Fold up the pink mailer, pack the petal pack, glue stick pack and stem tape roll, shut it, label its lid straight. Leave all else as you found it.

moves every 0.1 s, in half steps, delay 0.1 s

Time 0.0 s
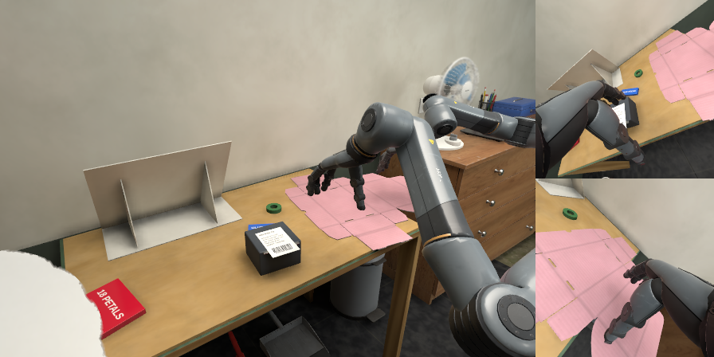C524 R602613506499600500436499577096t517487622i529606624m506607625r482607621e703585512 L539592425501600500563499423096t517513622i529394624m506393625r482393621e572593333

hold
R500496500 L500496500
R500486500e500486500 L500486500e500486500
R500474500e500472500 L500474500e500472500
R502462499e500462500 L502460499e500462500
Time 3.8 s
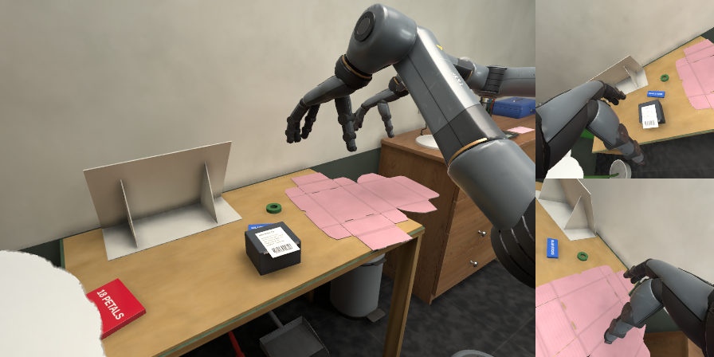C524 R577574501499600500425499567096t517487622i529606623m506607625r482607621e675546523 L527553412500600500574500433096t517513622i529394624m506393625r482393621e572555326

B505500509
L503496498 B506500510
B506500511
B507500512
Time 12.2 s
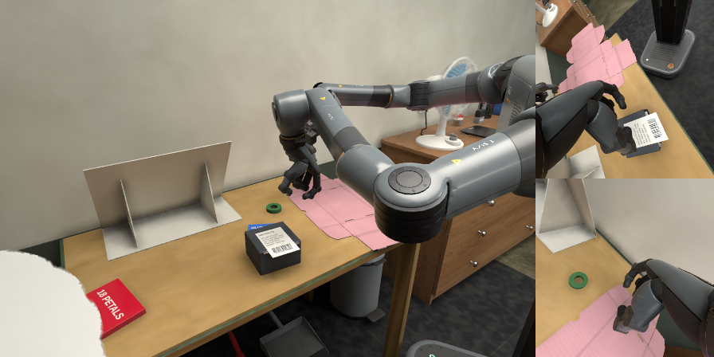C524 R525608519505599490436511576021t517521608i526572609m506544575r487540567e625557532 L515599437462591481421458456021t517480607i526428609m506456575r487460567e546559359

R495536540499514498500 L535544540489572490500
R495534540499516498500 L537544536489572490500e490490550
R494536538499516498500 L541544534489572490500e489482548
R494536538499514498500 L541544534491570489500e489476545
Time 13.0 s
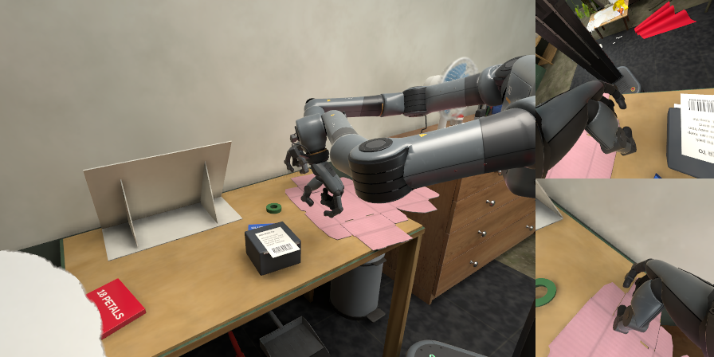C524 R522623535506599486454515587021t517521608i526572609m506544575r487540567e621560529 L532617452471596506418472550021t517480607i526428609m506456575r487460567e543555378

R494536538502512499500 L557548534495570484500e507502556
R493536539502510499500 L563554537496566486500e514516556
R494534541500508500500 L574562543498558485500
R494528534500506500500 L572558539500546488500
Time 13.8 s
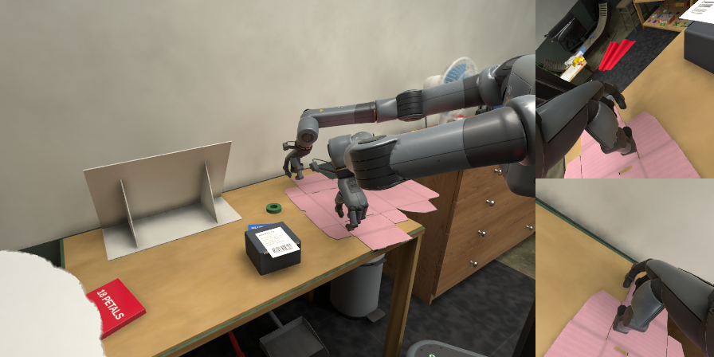C524 R520634547506599485464516592021t517521608i526572609m506544575r487540567e614562522 L554634463495599514464485592021t517480607i526428609m506456575r487460567e549560397

hold
hold
R503500501
hold
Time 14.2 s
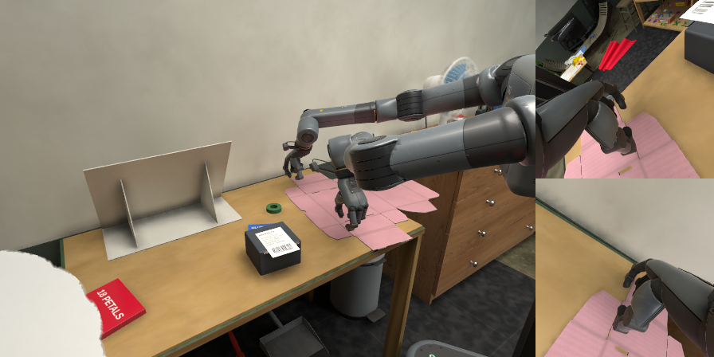C524 R520634547506599485464516592021t517521608i526572609m506544575r487540567e614562522 L554634463495599515464484592021t517480607i526428609m506456575r487460567e549560397

hold
hold
L500498500
R500498500e503510505 Le497504499
Re505518509 Le495512499
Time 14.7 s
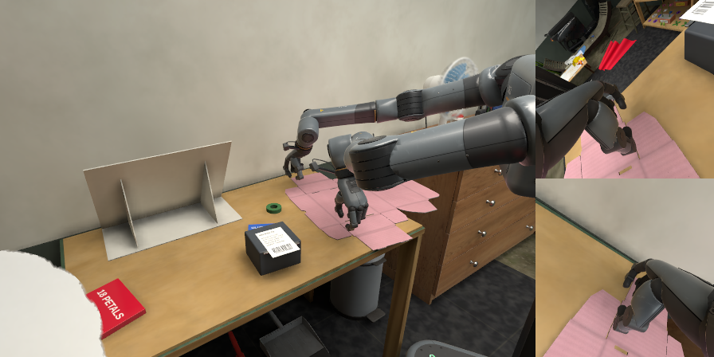C524 R521634547506599485464516592021t517521608i526572609m506544575r487540567e615562522 L553634463495599515464484592021t517480607i526428609m506456575r487460567e549560396

Re506522510 Le494518497
R500498500e505518509 Le494516497
R500500500e504516507 L500500500e496514498
R500500500e500512504 Le497510499
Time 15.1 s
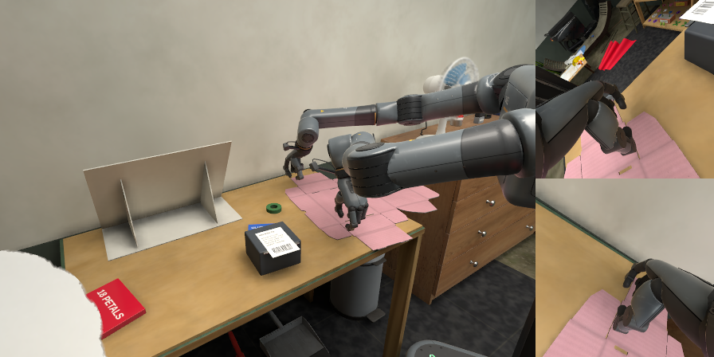C524 R521634547506599485463516592021t517521608i526572609m506544575r487540567e616566524 L553634463495599515464484592021t517480607i526428609m506456575r487460567e547563396

hold
hold
hold
hold
R499506498 L500506500
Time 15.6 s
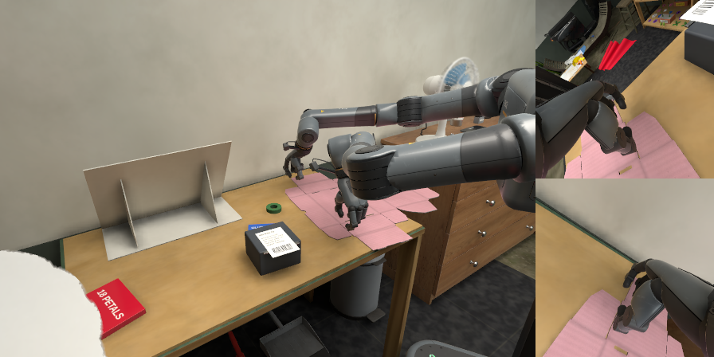C524 R521634547506599485464516592021t517521608i526572609m506544575r487540567e616568525 L554634463495599515464484592021t517480607i526428609m506456575r487460567e547564396

R496526500 L503528498500498500500
R496546500 L507548496
R496548500 L505550497
R498540501 L502540499499500503500
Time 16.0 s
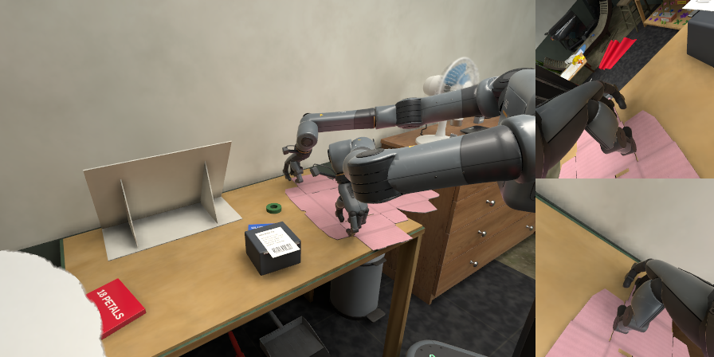C524 R520640547506599485463516592021t517521608i526572609m506544575r487540567e614569523 L554640463495599514463485592021t517480607i526428609m506456575r487460567e548567396

R501528502 L502526499
R502518499 L500518500
R502512499 L500510500
Ri500501501 L500510500
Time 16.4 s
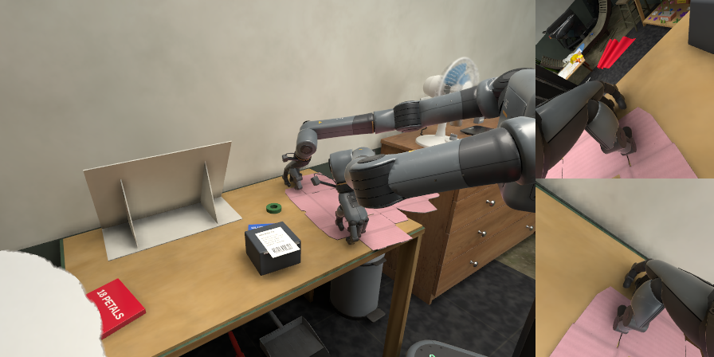C524 R520645547505599485463515592021t517521608i526571608m506544575r487540567e612571520 L554646463493599514463485592021t517480607i526429608m506456575r487460567e549570397

R502510499i500501501 Li500499501
Li500498502
hold
Li500497503
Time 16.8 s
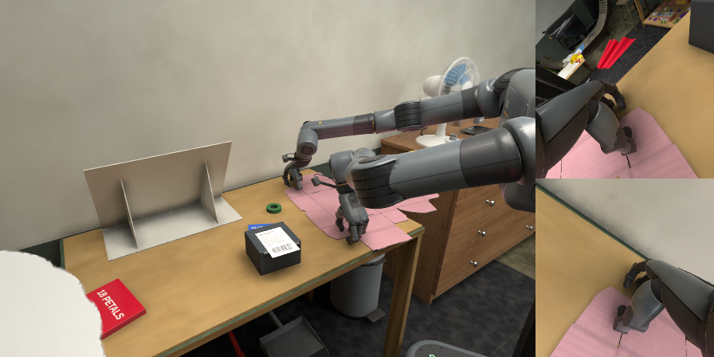C524 R520645547505599486463515592021t517521608i526572608m506544575r487540567e613571520 L555646463493599514463485592020t517480607i526429607m506456575r487460567e550570397

Ri500502502
R503510498 L498506504
R506508490 L495506512503500498500i500496503
R509508483500498496500 L492504518
R510508478 L490502522503500498500
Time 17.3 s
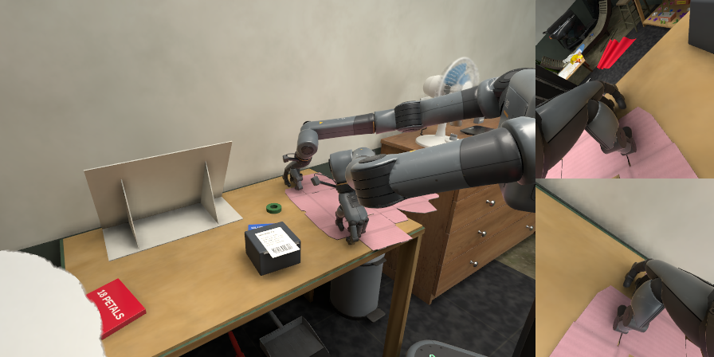C524 R520645546505599486463515592022t517521608i526574609m506544575r487540567e613571521 L554646463494599514463485592021t517480607i526427608m506456575r487460567e550570398

R510506481495500496500i500499501 L488502523506500499500i500501502
R506500487486500492500i500498501 L493496516514500504500i500502501
R503490494478500490500 L497488506521502508500i500503501
R502476496471500487500i500497501 L497476502529502511500i500504500
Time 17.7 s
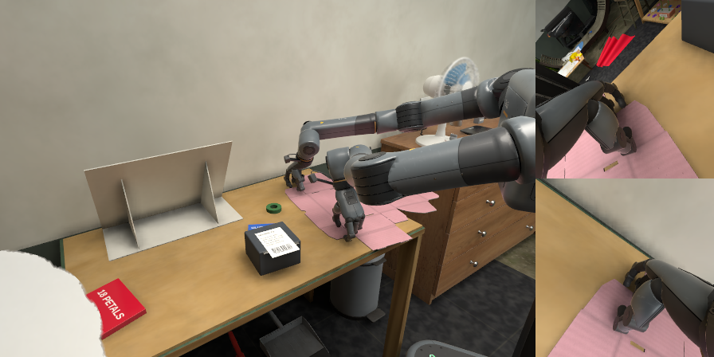C524 R521645543507598483463519591022t517520608i526574610m506544575r487540567e615571522 L553645467493598518463481591023t517480607i527424610m506456575r487460567e550569399

R503462494470500485500 L496462505530500512500i500505499
R504456484476500491500i500494499 L495454512524500509500i499507498
R506458475485498495500i499491497 L493454520515500505500i499509497
R511462468i499487496 L489456532i499513496
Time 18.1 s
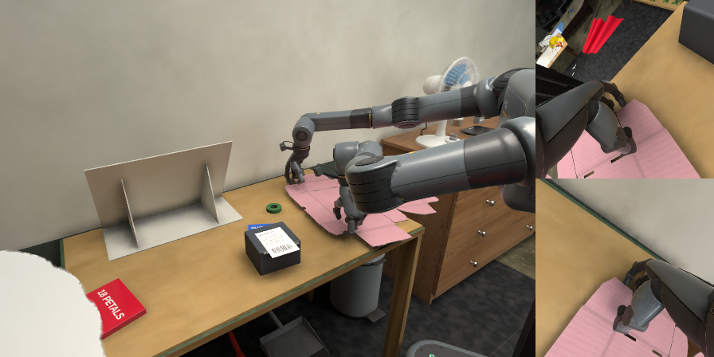C524 R522638542515593465466538586026t517520608i527581612m506544575r487540567e611567520 L552638468487593535465462586025t517480607i527420612m506456575r487460567e546567389

R510472469i499487496 L489468532i499513497
R499502498500498500500i499488497 L499496503499502498500i499512498
R488530530504500500500 L513524471495502496500
R484546540511500503500i500498501 L516544460490500494500
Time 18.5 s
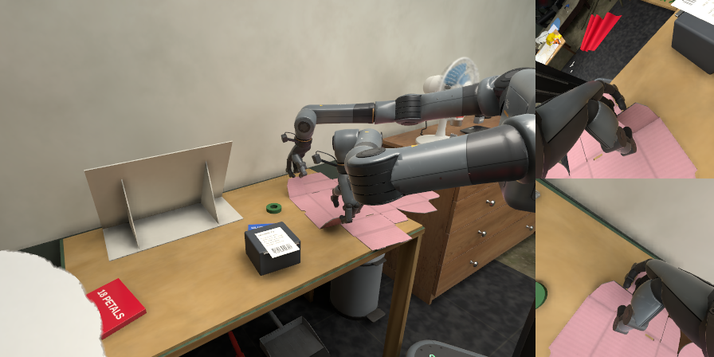C524 R523632540515592464466539586019t517520608i526567607m506544575r487540567e611566521 L552633470486592536466461586018t517480607i526433607m506456575r487460567e545565389

R486550531515498505500i500502502 L513552467485500495500i500498501
R495546512516498507500i501505502 L508548486484500493500i501494501
R503536494513500506500i501505501 L500536504488500495500i501494501
R512520477503500501500 L490518527500500500500i500496501
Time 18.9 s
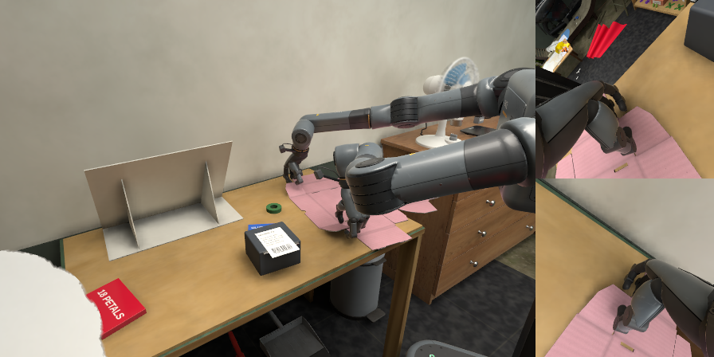C524 R521642545512596474464529589020t517521608i526569609m506544575r487540567e610568519 L554643464490596527464472589020t517480607i526431608m506456575r487460567e548569392

R516500463491500496500i500502500 L484498537509500504500
R513472467482500492500 L486470531518500508500
R510452473476500491500 L489450525522500510500
R511446463479500492500 L486444531522500510500
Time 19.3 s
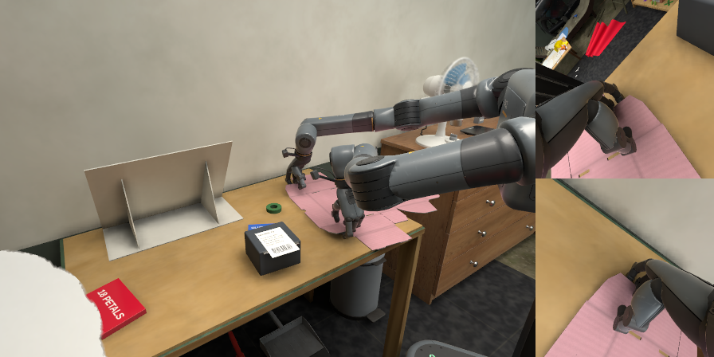C524 R523642540514594469465534587023t517521608i526575610m506544575r487540567e613569521 L552642470488594532465466587023t517480607i527425610m506456575r487460567e548568393

R517454453482500492500i500495499e514502515 L481452543518500508500i500505498
R521470441479500492500i500493498 L475466556518500508500i499507498
R524488435475500489500i499491498 L472482563522500510500i499508497
R526512434470498488500i499491498 L471506565528500512500i499508498
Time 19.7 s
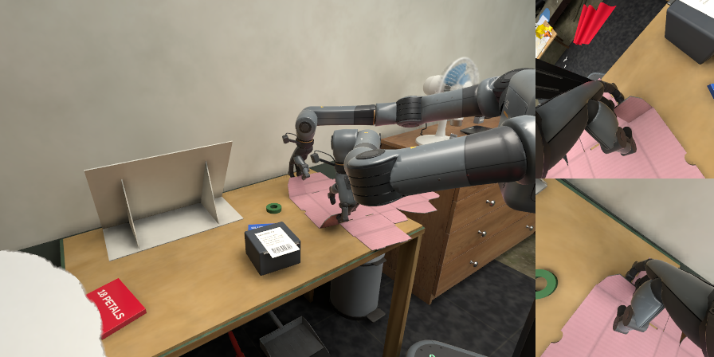C524 R526630532518588456467547582023t517520608i527577610m506543573r487540567e615568524 L548631479483588545467452581023t517480607i527424610m506457573r487460567e546565393

R522526443470500488500i500496499 L474522559528500512500
R518544455476500491500i500498499 L482544541522502510500i500502500e508518507
R513554471485500495500 L491552524516502507500
R506538487494500497500i500501500 L496536509509500504500i500499500
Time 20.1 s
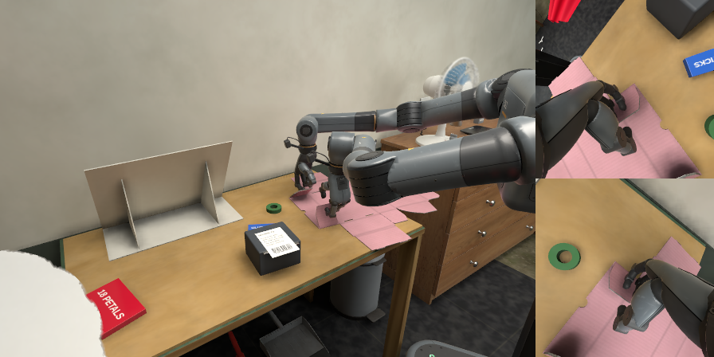C524 R532637518525575439472566570019t517521608i526568608m506544575r487540567e615574521 L543637492477576561472435571019t517480607i526432608m506456575r487460567e549569396

Ri500502501 L499514503i500497501
Ri501504502
Ri501505503 L500504500i500496501
R499498503i501506503 L501494497i500495501
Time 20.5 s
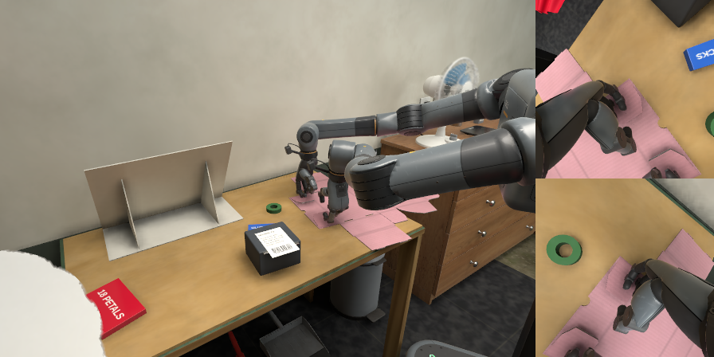C524 R532639517525575439472566569019t517521608i526567607m506544575r487540567e615574521 L542639493475574563473433569019t517480607i526432608m506456575r487460567e549570396

R494458513503500501500i501507503 L508454486496500498500i500495502
R487416529509500504500i501507502 L513412471490500494500i500496501
R482394541518498508500i500502500 L520396458479500492500i500499501
R491402549527498510500i500499499e511460526 L524402463470500488500i500501500
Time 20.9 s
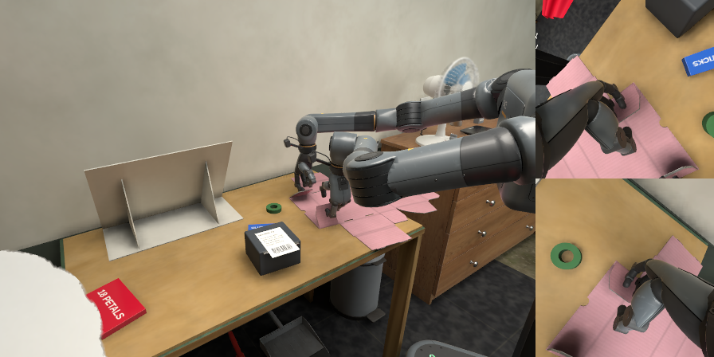C524 R530627522524578442471562573022t517521608i526574610m506544575r487540567e616567525 L544627488477578559471437572022t517480607i526426609m506456575r487460567e546563393

R523424559524500509500i500498499 L532418507466500485500
R555448567517500506500 L547438549466498485500
R577470576517500506500 L582464549469500486500e538466601
R585484578519500510500i500499500 L610486526472500488500e534466575
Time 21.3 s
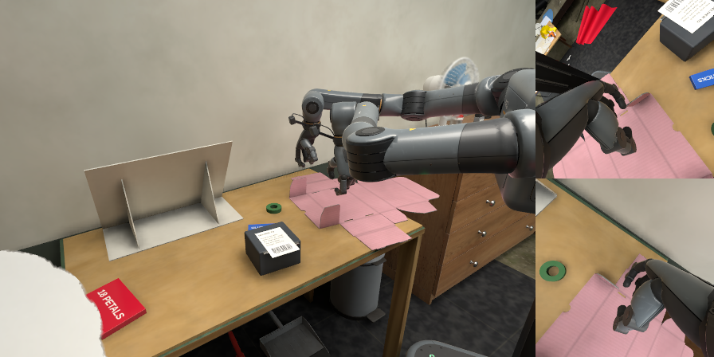C524 R534613533519587455467548581022t517520608i526573609m506544575r487540567e624564532 L551613489485590541466456583021t517480607i526428609m506456575r487460567e548556405

R584492573522500510500 L617498499477500493500e527458554
R580496569523500507500 L615504484483500494500e521450541
R581508571523500507500 L612518478486500492500e520476530
R579522572521500508500 L611532479487500494500e522504529
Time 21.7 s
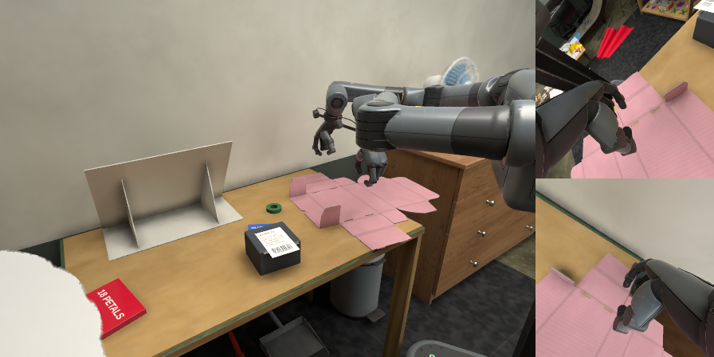C524 R554612552512595473465530589021t517521608i526572609m506544575r487540567e650561543 L578612489491597524464475590021t517480607i526428609m506456575r487460567e556546419

R568546565516500507500 L603548482490500494500
R555570551512500505500 L588562484493500495500
R537592536508500502500 L572584484495500496500
R524600521505500501500 L556594486496500498500
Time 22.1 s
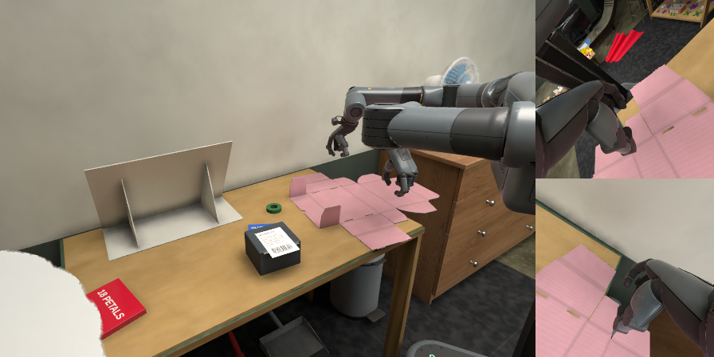C524 R567621564507598483464518591021t517521608i526572609m506544575r487540567e662561544 L597622485493598517464482591021t517480607i526428609m506456575r487460567e560551424

R512564512 L530560492
R505520504 L510518497
hold
hold
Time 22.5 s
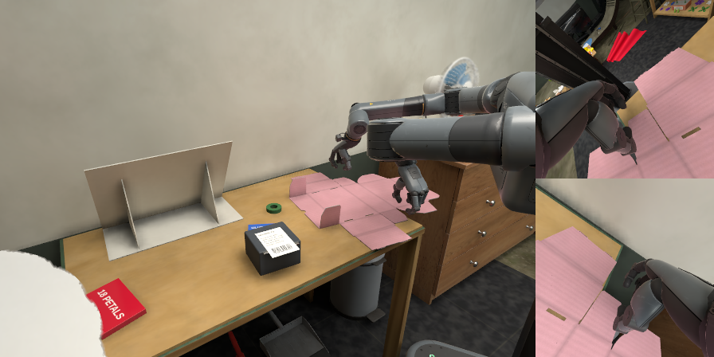C524 R570635567507599485463516592021t517521608i526572609m506544575r487540567e664564543 L605635483494599515463484592021t517480607i526428609m506456575r487460567e564558426

hold
hold
L500518496
L500544488500504500500
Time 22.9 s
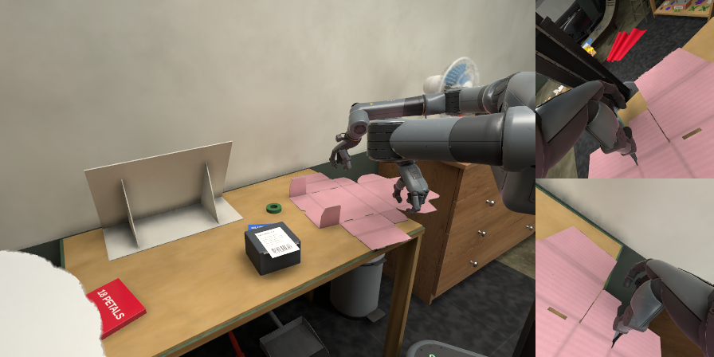C524 R570634567507599485463516592021t517521608i526572609m506544575r487540567e664564543 L605634483495599515463484592021t517480607i526428609m506456575r487460567e563558426

L502554487
L501542495
L502522499
L499512498
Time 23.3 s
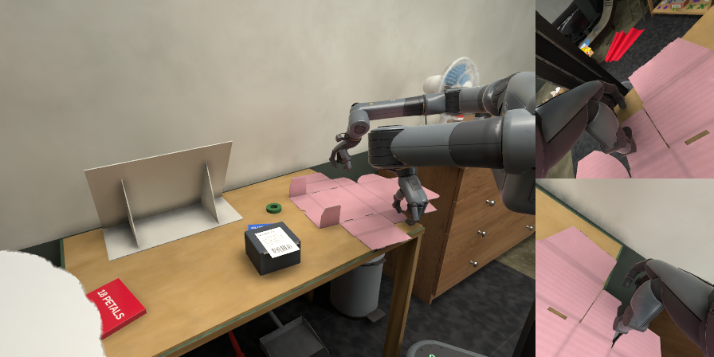C524 R570634567507599485463516592021t517521608i526572609m506544575r487540567e664564543 L605644481495599515465484592021t517480607i526428609m506456575r487460567e565563425

L499508498
L500508500
hold
L500504500
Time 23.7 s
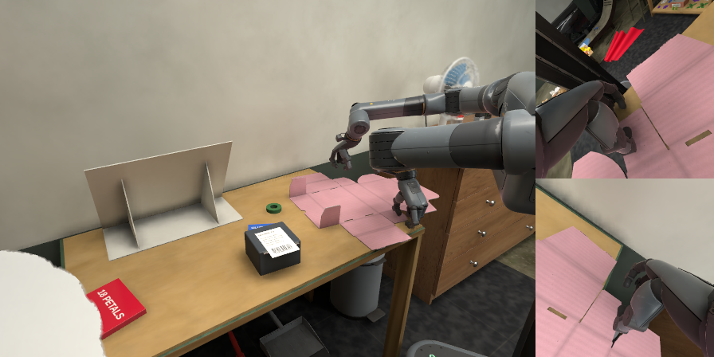C524 R570634567507599485463516592021t517521608i526572609m506544575r487540567e664564543 L605646481495599515465484592021t517480607i526428608m506456575r487460567e565564425

L500504500500500500500
hold
hold
hold
Li500498501
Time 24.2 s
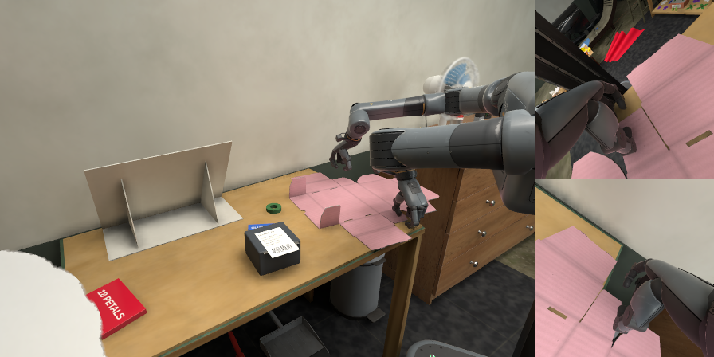C524 R570634567507599485463516592021t517521608i526572609m506544575r487540567e664564543 L605646481495599515465484592020t517480607i526429608m506456575r487460567e565564425

Li500498502
R499514498 L498502501i500497502
R499540498 L497498502
R499552498500502500500 L497498502
R499542498
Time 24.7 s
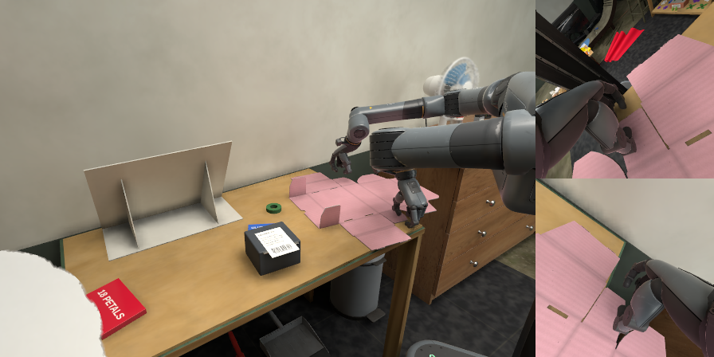C524 R570640567507599485464516592021t517521608i526572609m506544575r487540567e664566543 L605645481495599515465484592021t517480607i526428609m506456575r487460567e565564425

R501528497501502502500
R500518500
R501510495 L498500504
R505504488 L495500512
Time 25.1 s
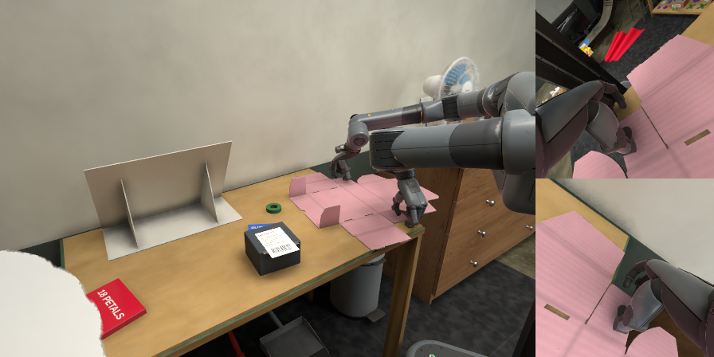C524 R570646566506599485465516592021t517521608i526572609m506544575r487540567e662569542 L605645481495599515465484592022t517480607i526427610m506456575r487460567e565564425

R507502484 L492502518
R508502482 L492502518i500501500
R507500484496500498500 L493498516505500501500
R503494494491500496500 L496492509515500505500
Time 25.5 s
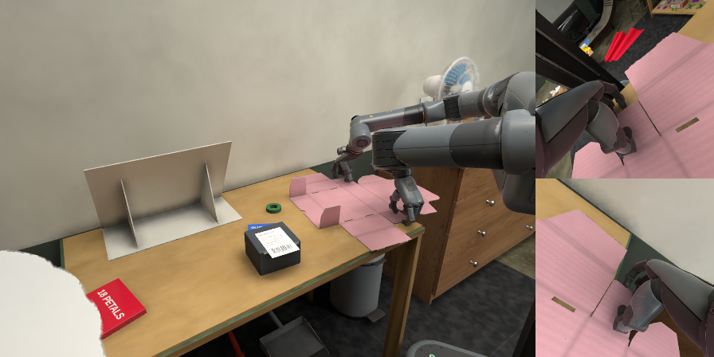C524 R572646563506599485465516592022t518521608i526573609m506544575r487540567e664569542 L603645485495599516465483592022t517480607i527425610m506456575r487460567e567564427

R499486498485500495500 L498480504525500511500i500503499e473474481
R499480498480500493500e492500498 L498466504530500512500e464462475
R500472496476500491500i500497499 L497458506528500512500i500505498
R502466492476500491500i500496499 L495456512520502507500i500506498
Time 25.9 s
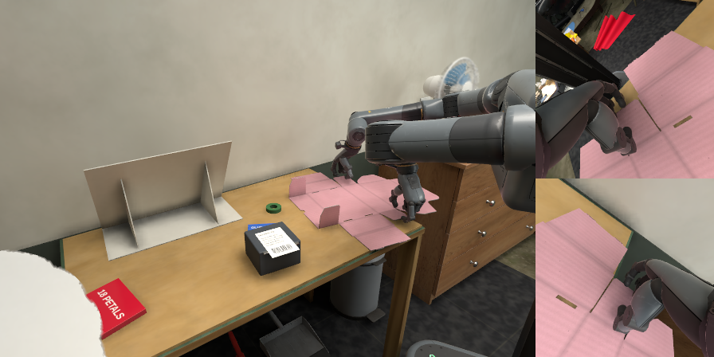C524 R572643563510596474466528590023t518521608i527575610m506544575r487540567e663568542 L603640486488594532466466588023t517480607i527424610m506456575r487460567e562559424

R501460490482498492500i500495499 L493456523511502503500
R504462484488498495500i500494499 L488462530i499506499
R507466477492500498500i500494499 L493478516500500500500
R512470470i500494499 L508504482495500499500
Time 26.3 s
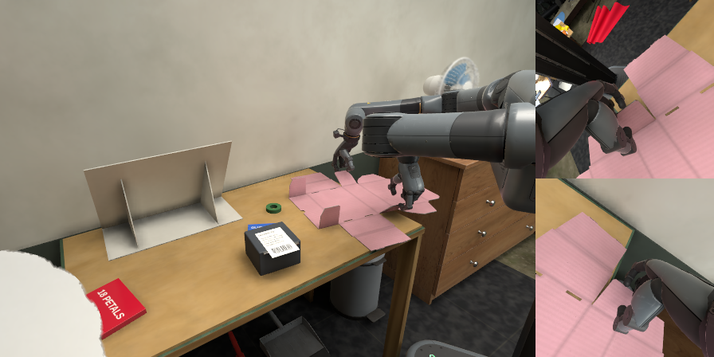C524 R572634560514592463467539586022t517520608i526573609m506544575r487540567e662566543 L601631491486592538468460586021t517480607i526429608m506456575r487460567e560554423

R505484485500500500500 L518530459491500496500i500502501
R490504519505500501500 L517548458487500494500i500501501
R481526543509498504500i500499500 L510552473485500495500i500500501
R483548542512498505500i500501500 L501546495485500495500i500498500
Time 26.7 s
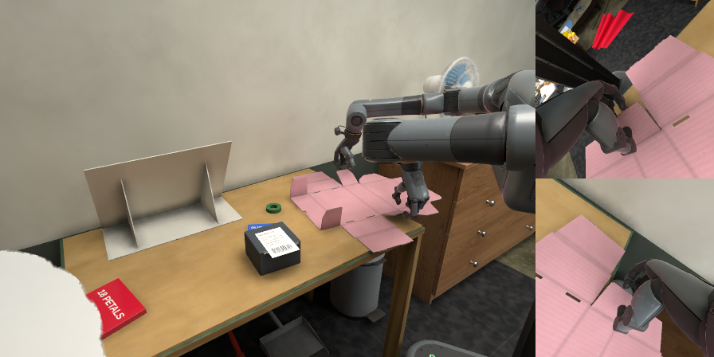C524 R572632561513593465467538587019t517521608i526568608m506544575r487540567e663565543 L604639483489595531467468589019t517480607i526431609m506456575r487460567e559557421

R490552527515500505500i500503501 L493530516i500497500
R499544505516500507500 L489510532503500501500
R507528484509500504500 L488488535512500505500
R515510466499500498500i500501500 L491466524518500508500i500499500e488474495
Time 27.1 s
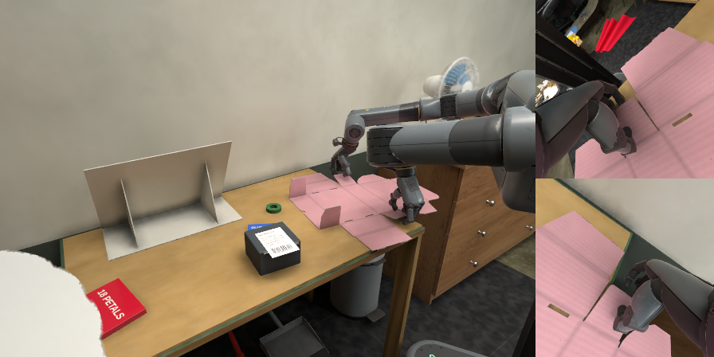C524 R571643565510596474465528590021t517521608i526571609m506544575r487540567e661568542 L603644487490595528466470589021t517480607i526428609m506456575r487460567e563561424

R515486461488500495500 L490454519521500508500e481464490
R511462471480500493500 L490454522517500506500
R509450472476500491500 L487460533515500505500i500501500
R511450463479500492500e504494502 L481464543515500505500i500502500
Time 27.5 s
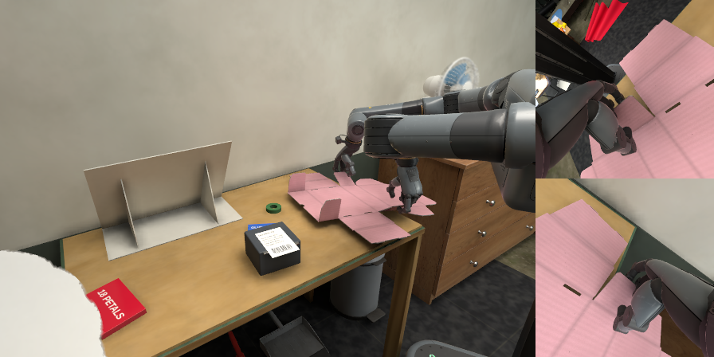C524 R573638558513593465467537587023t517521608i527575610m506544575r487540567e663567542 L601634492485590540468457585022t517480607i526426609m506456575r487460567e561556423

R517458453482500492500i500496498e511492503 L478474550516500507500
R522472443479500492500i500494498e513494502 L477488553518500508500i500503499
R524490435475500489500 L479504552521500508500
R524510435471500489500i500496499 L482520548525500511500i500502500
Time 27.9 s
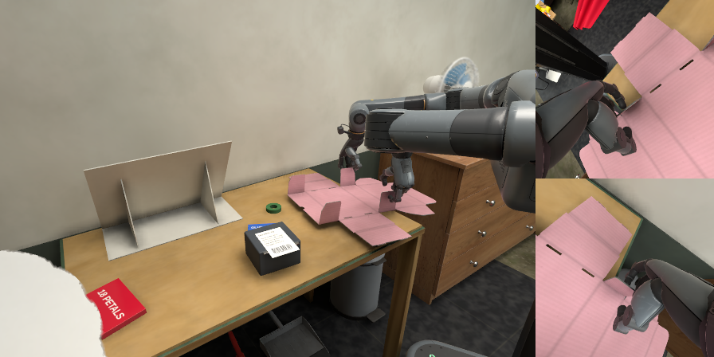C524 R578630545519584450470554579021t517520608i526572609m506544575r487540567e665565543 L596630505480583553471444577021t517480607i526428609m506456575r487460567e562553425

R521530448473500490500 L484536537524500509500i500502500
R514552464480500493500 L490550527517500506500
R508552479488500495500 L495544515
L498524504i500499501
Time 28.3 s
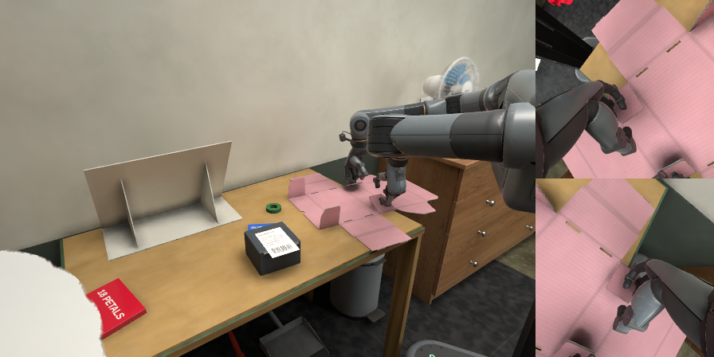C524 R581638537524575438473567570020t517521608i526569608m506544575r487540567e665570541 L593639511476575562473434570020t517480607i526430608m506456575r487460567e564558426

R502506499i500502501 L500506500i500498501
hold
Ri500504502 Li500497501
R497480506 L503478494499500498500
